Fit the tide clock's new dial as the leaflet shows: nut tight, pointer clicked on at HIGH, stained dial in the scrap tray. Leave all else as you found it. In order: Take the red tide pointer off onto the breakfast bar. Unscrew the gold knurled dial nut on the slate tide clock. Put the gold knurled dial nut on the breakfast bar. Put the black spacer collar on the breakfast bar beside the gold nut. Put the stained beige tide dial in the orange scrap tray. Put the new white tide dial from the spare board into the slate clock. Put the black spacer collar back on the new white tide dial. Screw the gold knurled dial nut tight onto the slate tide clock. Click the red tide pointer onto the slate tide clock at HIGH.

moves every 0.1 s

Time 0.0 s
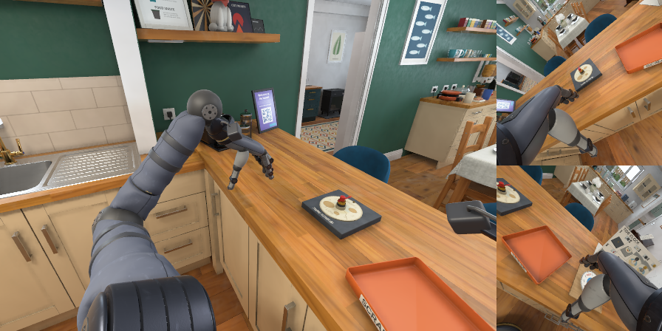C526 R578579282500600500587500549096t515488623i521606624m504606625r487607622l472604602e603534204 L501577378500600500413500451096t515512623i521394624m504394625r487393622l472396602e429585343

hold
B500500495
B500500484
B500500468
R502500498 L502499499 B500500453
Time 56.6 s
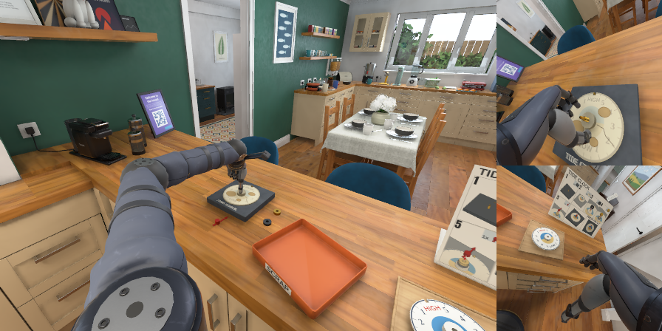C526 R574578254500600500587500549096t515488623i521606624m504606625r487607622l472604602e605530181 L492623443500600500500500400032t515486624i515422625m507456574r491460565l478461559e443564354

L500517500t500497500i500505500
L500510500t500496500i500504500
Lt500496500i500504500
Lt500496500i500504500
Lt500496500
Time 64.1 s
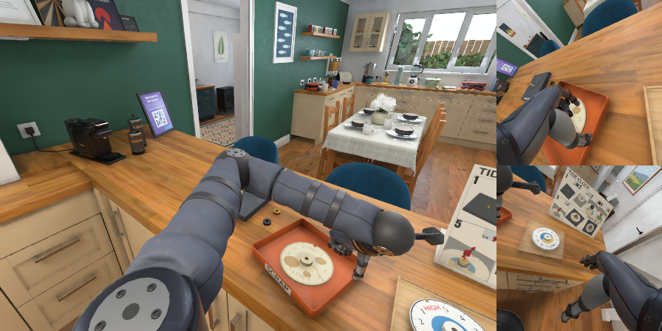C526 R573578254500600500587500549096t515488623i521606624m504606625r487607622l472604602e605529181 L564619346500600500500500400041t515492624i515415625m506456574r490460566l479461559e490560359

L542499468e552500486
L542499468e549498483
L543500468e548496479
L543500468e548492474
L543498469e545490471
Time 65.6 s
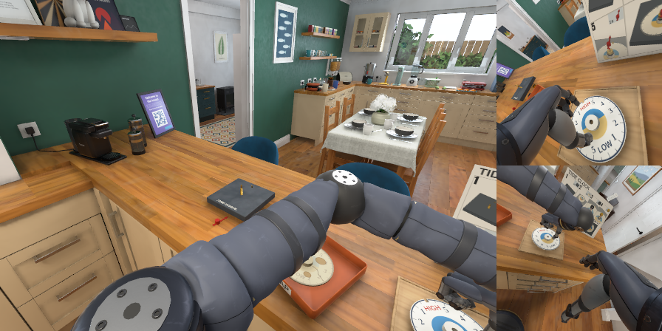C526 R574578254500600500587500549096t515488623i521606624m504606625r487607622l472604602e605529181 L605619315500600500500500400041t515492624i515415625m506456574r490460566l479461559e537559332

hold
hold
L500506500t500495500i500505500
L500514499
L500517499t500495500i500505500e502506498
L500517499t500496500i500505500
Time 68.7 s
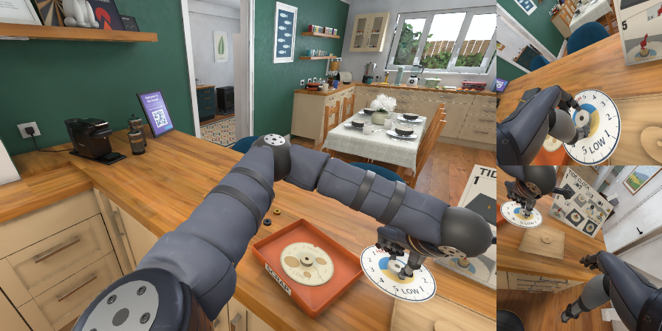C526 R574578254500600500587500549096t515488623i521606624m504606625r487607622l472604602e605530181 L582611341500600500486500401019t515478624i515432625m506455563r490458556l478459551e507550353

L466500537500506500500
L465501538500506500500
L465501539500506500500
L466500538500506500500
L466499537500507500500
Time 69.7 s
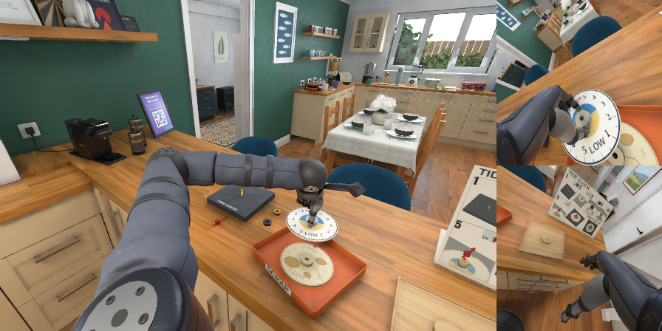C526 R574579254500600500587500549096t515488623i521606624m504606625r487607622l472604602e605530181 L544612384500600500462500408019t515478624i515432625m506455563r490457556l478459551e453559357

L466500537500506500500
L466500537501506500500
L466501538501506500500
L466500538500506500500
L466500538500506500500
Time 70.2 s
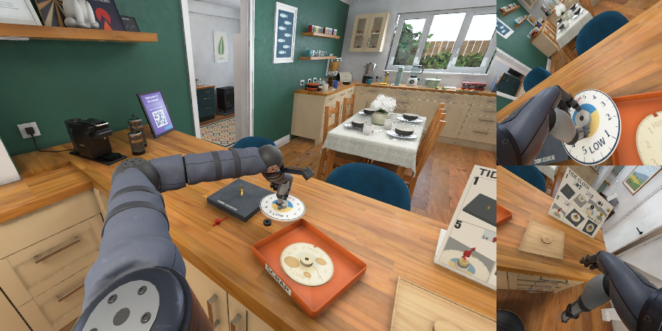C526 R574579254500600500587500549096t515488623i521606624m504606625r487607622l472604602e605530181 L526612405500600500451500413019t515478624i515432625m506455563r490457556l478459551e439563352

L466500537500507500500
L465500537500507500500
L466500538501506500500
L466500538501506500500
L466500537500506500500
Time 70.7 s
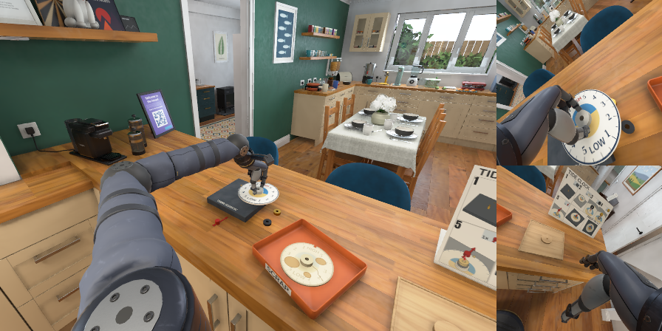C526 R574579254500600500587500549096t515488623i521606624m504606625r487607622l472604602e605530181 L507613426500600500441500419019t515478624i515432625m506455563r490457556l478459551e436564350

L468500536500506500500
L471500533501506500500
L477500525501505500500
L484499516501503501500
L492499508
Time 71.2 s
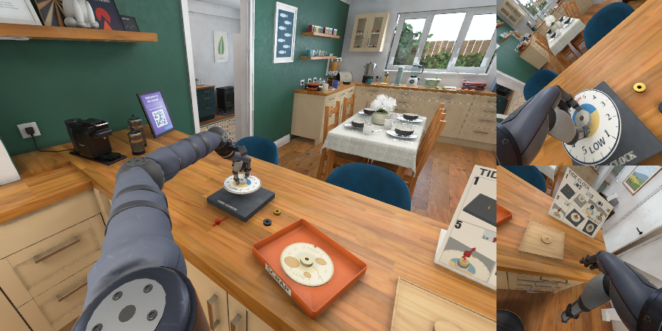C526 R574579254500600500587500549096t515488623i521606624m504606625r487607622l472604602e605530181 L493613442501600500434500425019t515478624i515433625m506455563r490457556l478459551e442563353

hold
hold
hold
hold
hold
hold
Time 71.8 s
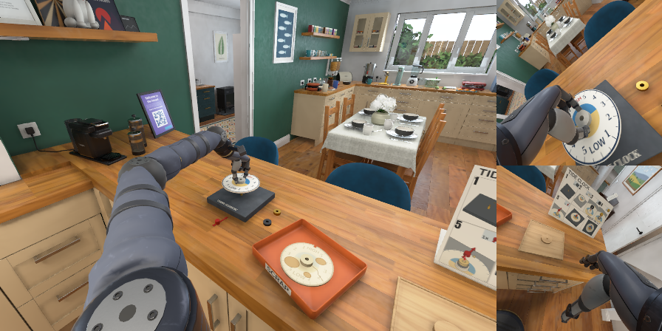C526 R574579254500600500587500549096t515488623i521606624m504606625r487607622l472604602e605530181 L492613443500600500434500425019t515478624i515433625m506455563r490457556l478459551e442563354

L501501499500503499500
L501504500499505499500
L500507500499504500500
L501510499500503500500
L501513499
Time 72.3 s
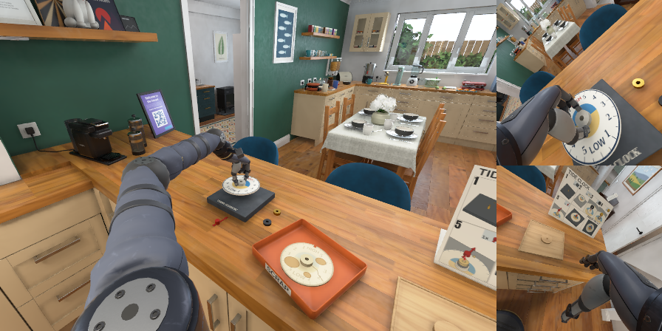C526 R574579254500600500587500549096t515488623i521606624m504606625r487607622l472604602e605530181 L493616443501600499429500429019t515478624i515432625m506455563r490457556l478459551e444563354

L500515500t499489497i502511497
L500516500
L500516500
L500513499
L500510499
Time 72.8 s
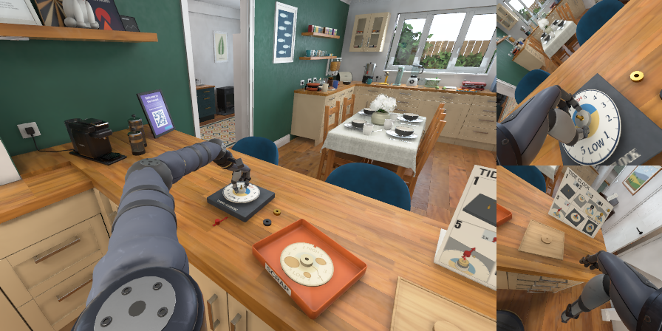C526 R574579254500600500587500549096t515488623i521606624m504606625r487607622l472604602e605530181 L493625443501600499429500430019t514478624i515433625m506455563r490457556l478459551e445564355

L499508500
L499507500
L499507499
Lt502487498i501509498
hold
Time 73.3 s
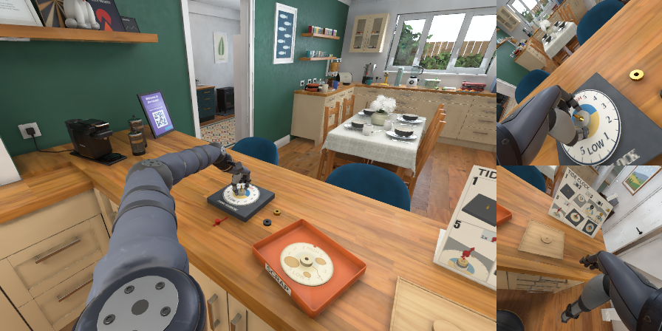C526 R574579254500600500587500549096t515488623i521606624m504606625r487607622l472604602e605530182 L493627443502600501429502429020t513479624i515433625m506455563r490457556l478459551e445565356

hold
L500502500
L500498500
L500498500499497500500
L500499499500494499500
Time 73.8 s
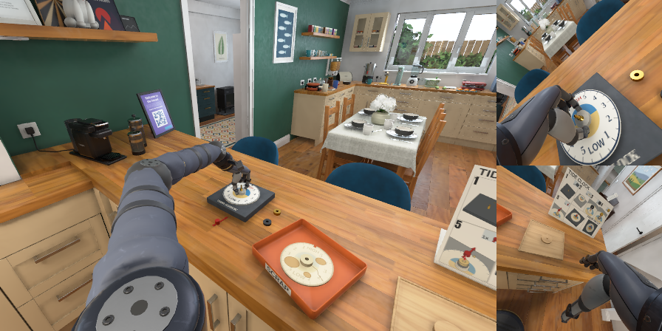C526 R574579254500600500587500549096t515488623i521606624m504606625r487607622l472604602e605530181 L493626443502600500430501428019t514478624i515432625m506455563r490457556l478459551e444564354

L500501499501496499500
L500502499
L500504500
L501505500
hold
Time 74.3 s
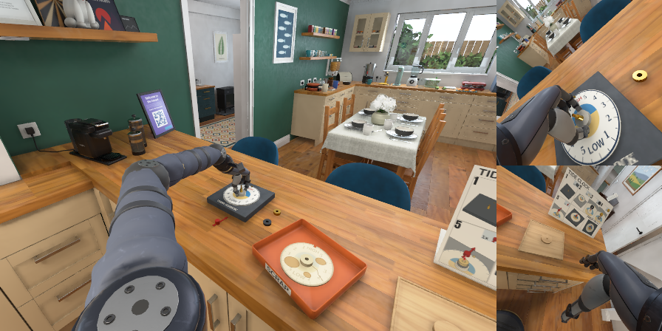C526 R574579254500600500587500549096t515488623i521606624m504606625r487607622l472604602e605530181 L493628443503600501433502426019t514478624i515432625m506455563r490457556l478459551e444564354

L500502500
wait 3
Lt501494499i501506499
L500501500t499500500i500501500
Lt500502500i500499500
Lt500503500i500497500
Lt500504500i500496500
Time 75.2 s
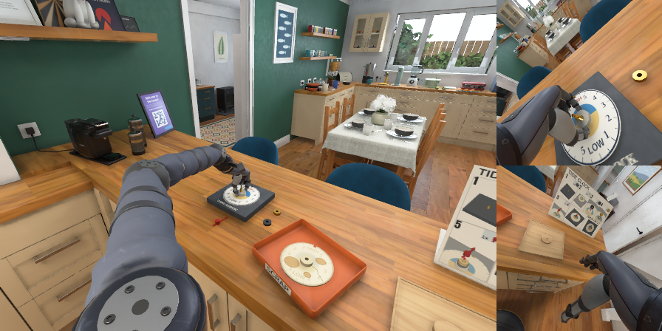C526 R574579254500600500587500549096t515488623i521606624m504606625r487607622l472604602e605530181 L493628443503600501433502426022t514480624i515430625m506455563r490457556l478459551e444565355

Lt501508500i500491500m500501503r500501502l500501502
Lt501513500i500489500m500501507r500503503l500501504
Lt501513500m500502507r500502506l500501503
Lt501511500m500500506r500501504l501501505
L500499500m500500505
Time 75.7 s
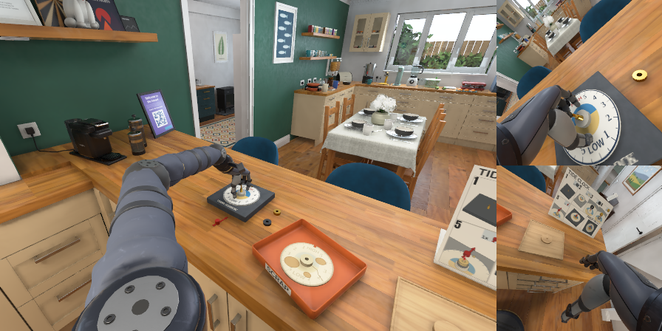C526 R574579254500600500587500549096t515488623i521606624m504606625r487607622l472604602e605530181 L493628443503600501433502426042t515494624i515418625m506457571r490460562l479460557e444565354

L500489500m500500503r500500502l501501504
L501477499t500496500m500499504r500500502l500500502
L503467496500498500500t500493501m500500502r500500502l500500501
L506465490500496500500m500500501r500500502
L515482477500491501500t500497500r500500502
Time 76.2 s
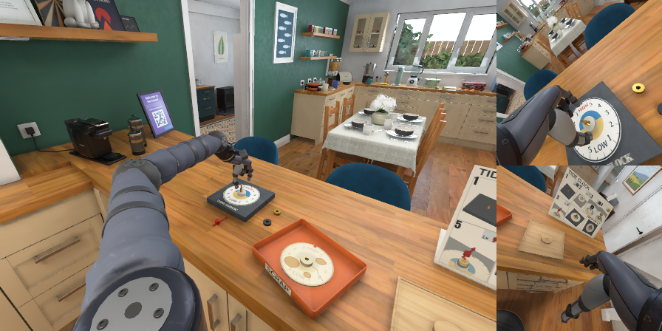C526 R574579254500600500587500549096t515488623i521606624m504606625r487607622l472604602e605530181 L495614439502600501437502423037t516489625i515418625m506457575r490460565l479461559e440563353

L523502465499486501500
L528511460499484500500
L528513459500483500500
L528513458500483501500
L527512460499484501500
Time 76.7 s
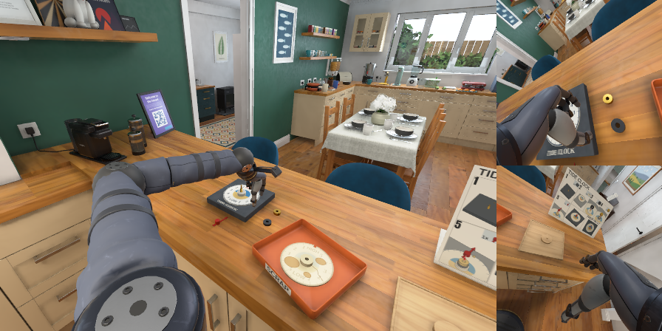C526 R574579254500600500587500549096t515488623i521606624m504606625r487607622l472604602e605530181 L510620417500600501463501407037t515489624i515418625m506457575r490460566l479461559e433563349

L523513467499487500500
L517515476499489500500
L510517486
L505516494499498500500
L501510498
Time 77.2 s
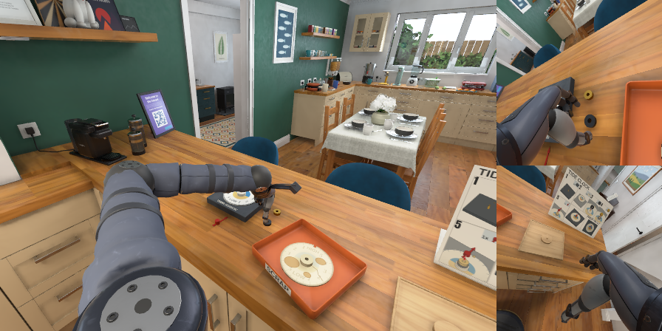C526 R574579254500600500587500549096t515488623i521606624m504606625r487607622l472604602e605530181 L516628407500600500475500403037t515489624i515418625m506457575r490460566l479461559e437564351

L500503499
hold
hold
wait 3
L500505500t500496500i500505500
L500510500
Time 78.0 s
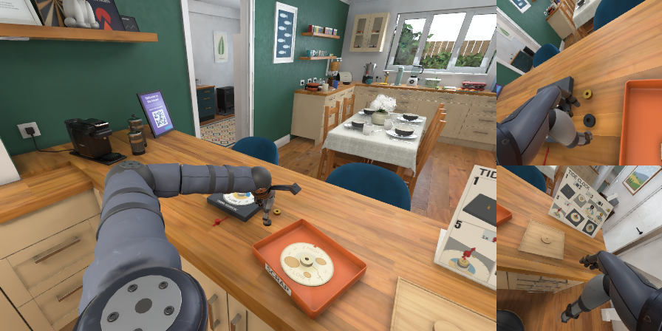C526 R574579254500600500587500549096t515488623i521606624m504606625r487607622l472604602e605530181 L516629407500600500475500403035t515488624i515419626m506457575r490460566l479461559e437564351

L500512500t500496500i500505500
L500511500t500496500i500505500
L500511500501500500500t500496500i500505500
L500510500t500496500i500505500
Lt500496500i500505500
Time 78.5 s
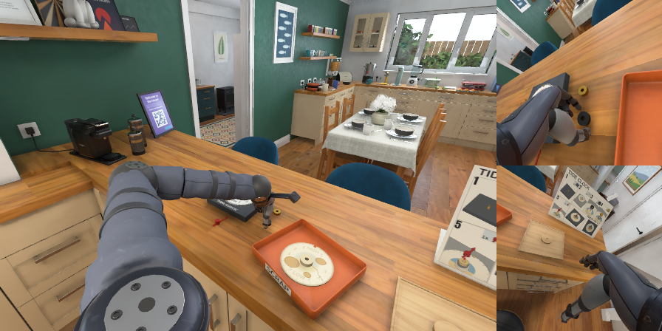C526 R574579254500600500587500549096t515488623i521606624m504606625r487607622l472604602e605530181 L516636408500600500475500403025t515482624i515427626m506457575r490460566l479461559e438564352

L500501500t500496500i500505500
Lt500496500i500506500
Lt500496500i500506500
Lt500496500i500507499
Lt499496500i500508499
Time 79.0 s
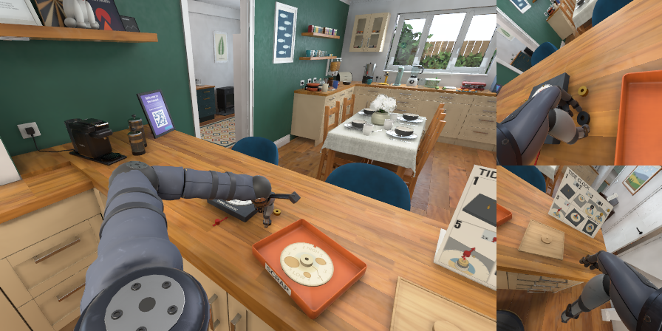C526 R574579254500600500587500549096t515488623i521606624m504606625r487607622l472604602e605530181 L516636408500600501475501403016t515476624i515433626m506457575r490460566l479461559e438564352

Lt500496500
Lt500497499i501504499m500500499
Lt500492498i501508497m500500497r500500498l500500498
Lt501489497i502512496r500500497l501500497
L500499500m500500497r500500497
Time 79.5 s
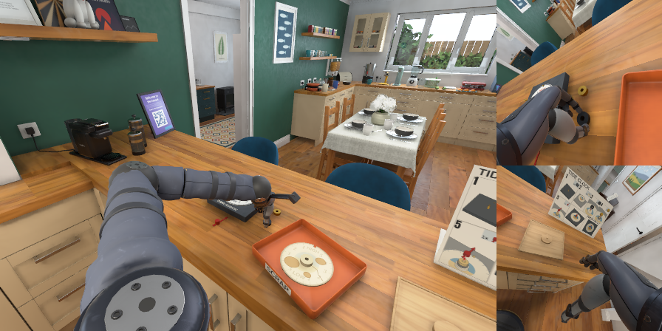C526 R574579254500600500587500549096t515488623i521606624m504606625r487607622l472604602e605530181 L516636408500600500475500403014t515475624i515436625m506457572r490460564l479461557e438564352

L499490500m500500497r500500497l501499497
L498478503t501489498m500500497r500500497
L492470512500498500500m500500497r500500497l500500498
L484467523500495500500i501510498m500500497r500500497l500500498
L479469531500493500500
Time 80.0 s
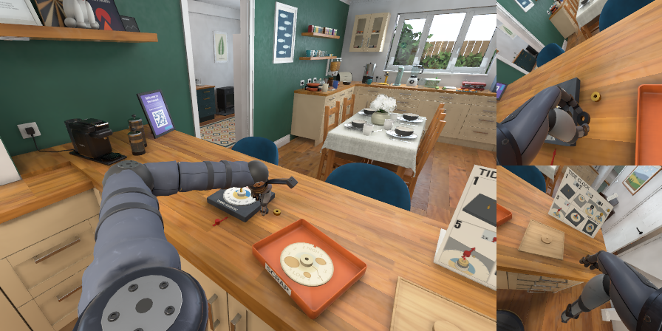C526 R574579254500600500587500549096t515488623i521606624m504606625r487607622l472604602e605530181 L512624413500600500478501402014t515475624i515436625m507456568r490460559l479460554e436563351

L476474536500493501500m500500497r500499498l500499498
L475480539500493500500
L474486539500492500500m500500497r500499498
L474491538500492500500
L475496536500493500500m500499498r499499499l500499499
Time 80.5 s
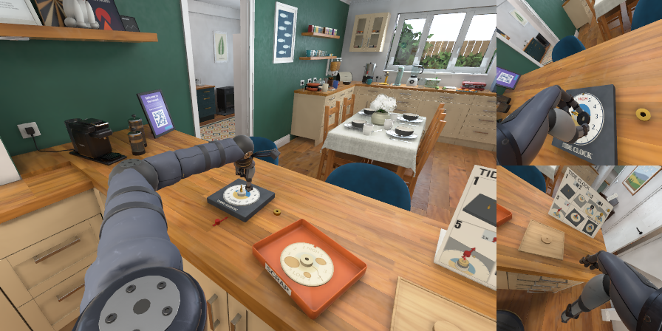C526 R574579254500600500587500549096t515488623i521606624m504606625r487607622l472604602e605530181 L499614434500600499493499400013t515474624i515436626m507456564r491459557l479459552e439563352

L481499528501495500500
L487500519501496501500
L494500509r500498499
hold
L500499499501500500500
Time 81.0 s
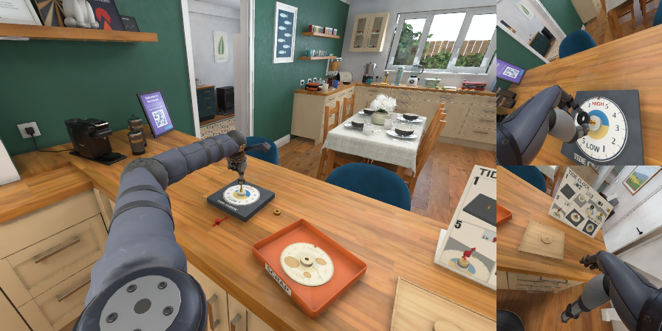C526 R574579254500600500587500549096t515488623i521606624m504606625r487607622l472604602e605530181 L492614443500600500499500400014t515474624i515436626m507455562r490457556l478458551e443563354

hold
L500500500
hold
hold
hold
L500505499
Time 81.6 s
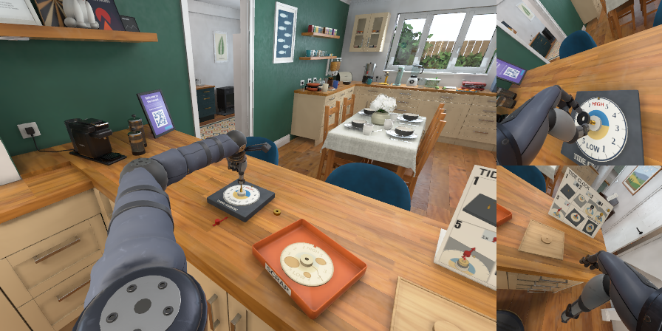C526 R574579254500600500587500549096t515488623i521606624m504606625r487607622l472604602e605530181 L492614443500600500499500400014t515474624i515436626m507455562r490457556l478458551e443563354

L500511499
L499514499
L500514499
L500514499
L500513500
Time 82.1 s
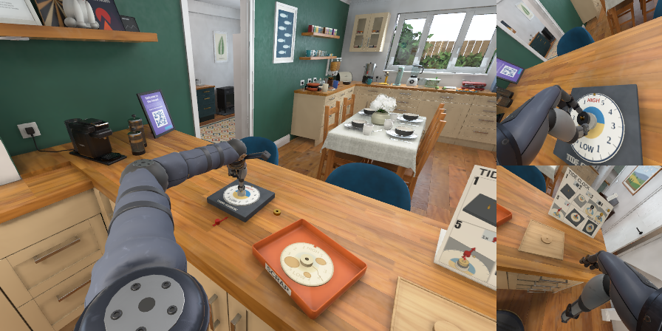C526 R574579254500600500587500549096t515488623i521606624m504606625r487607622l472604602e605530181 L492622443500600500499500400014t515474624i515436626m507455562r490457556l478458551e443564354

L500511500
L500508500
L500505500
hold
hold
Lt501492498i501508498
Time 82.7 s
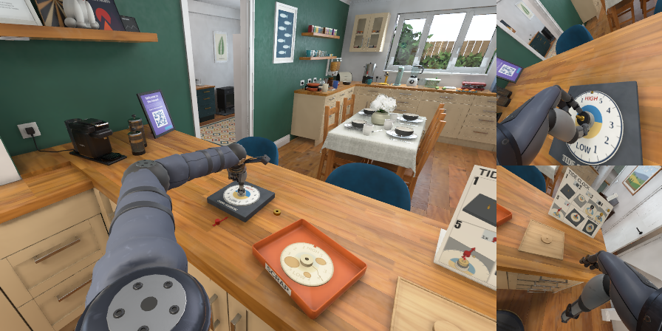C526 R574579254500600500587500549096t515488623i521606624m504606625r487607622l472604602e605530181 L492625443500600500499500400014t515474624i515436626m507455562r490457556l478458551e444565354

L500499500t500497499i500503499
Lt500501500i500499500
Lt500502500i500498500
Lt500503500i500497500
Lt500504500i500496500
Lt500511500i500487500m500501505r500502504l500502504
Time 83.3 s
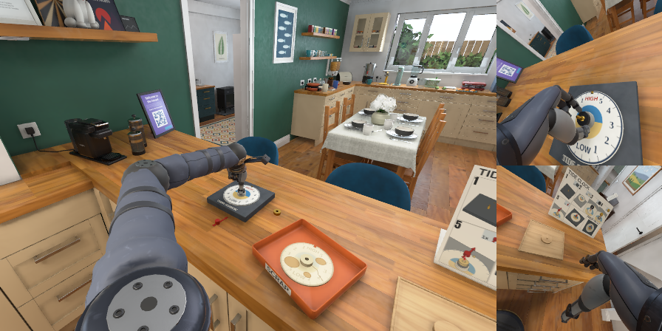C526 R574579254500600500587500549096t515488623i521606624m504606625r487607622l472604602e605530181 L492625443500600500499500400020t515478624i515432626m507455562r490457556l478458551e444565354

Lt500508500m500502507l500501503
Lm500502507r500502507l501502505
Lt500499500i500500499m500500506r500500504l500500503
L500492499t500501500i500498500m500499505r500500504l500500503
L501482499i500498500l500500502
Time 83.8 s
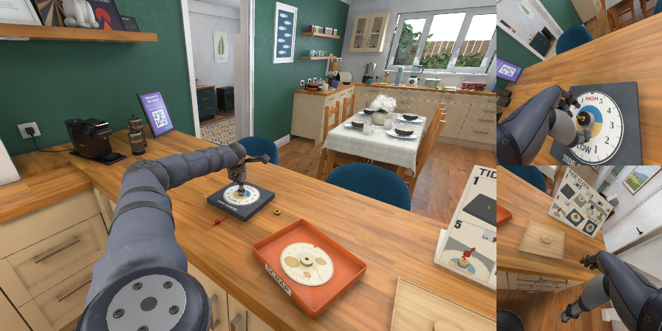C526 R574579254500600500587500549096t515488623i521606624m504606625r487607622l472604602e605530181 L492623443500600500499500400031t515485624i515421625m507457573r490459563l478460557e443564354

L505476496499499500500t500502500r500500502
L513475492499497500500r500500502l501500501
L524486486500495500500l501500501
L534501480500494500500r500501501
Re500500500 L539511476500493500500l500501501e515499506
